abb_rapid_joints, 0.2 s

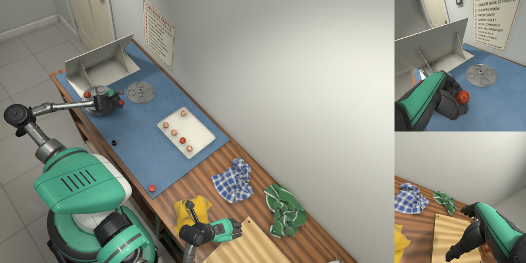R joints 106 98 -49 134 -101 98 -127, 378 -387 304, 21 -10 -97, 88 -41 24, 96, tips 15 -12 123, 21 106 124, 4 106 125, -13 107 122, -28 104 102. L joints 63 108 -44 132 62 -76 113, 446 439 160, 41 -14 -90, -33 -94 0, 19, tips 15 -23 124, 15 -69 125, 6 -45 63, -10 -42 56, -22 -42 51. Torso joints 205. Base. Camera 67 -382 1354, 42 31 -85, 74 -66 13
T_ROB_R: MoveAbsJ [106.5,98.4,-49.2,133.9,-101.5,97.7,-126.9], vmax, fine, tool0;
T_ROB_R: g_MoveTo 96.0;
T_ROB_R: Set_thumb [15.0,-12.0,123.1];
T_ROB_R: Set_index [21.1,105.7,124.2];
T_ROB_R: Set_middle [4.0,106.2,125.3];
T_ROB_R: Set_ring [-12.5,106.7,121.6];
T_ROB_R: Set_little [-28.1,104.4,102.2];
T_ROB_L: MoveAbsJ [63.5,107.5,-44.5,132.0,62.4,-76.4,113.2], vmax, fine, tool0;
T_ROB_L: g_MoveTo 19.4;
T_ROB_L: Set_thumb [15.0,-22.6,124.0];
T_ROB_L: Set_index [15.0,-68.7,125.4];
T_ROB_L: Set_middle [6.2,-45.2,62.5];
T_ROB_L: Set_ring [-10.4,-42.3,55.8];
T_ROB_L: Set_little [-21.9,-41.8,50.8];
Set_torso [205.3];
Set_base [0.0,0.0,0.0];

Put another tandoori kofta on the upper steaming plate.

T_ROB_R: MoveAbsJ [106.4,98.4,-49.4,133.9,-101.6,97.6,-126.9], vmax, fine, tool0;
T_ROB_R: Set_thumb [14.9,-11.9,123.1];
T_ROB_L: MoveAbsJ [63.7,113.4,-47.3,133.3,62.3,-80.2,122.1], vmax, fine, tool0;
T_ROB_L: g_MoveTo 4.2;
T_ROB_L: Set_thumb [15.7,-33.8,121.7];
T_ROB_L: Set_index [16.6,-57.0,122.6];
T_ROB_L: Set_middle [6.3,-44.4,63.1];
T_ROB_L: Set_ring [-10.2,-42.2,55.8];
T_ROB_L: Set_little [-21.5,-41.8,50.8];
Set_base [-0.2,0.2,0.0];
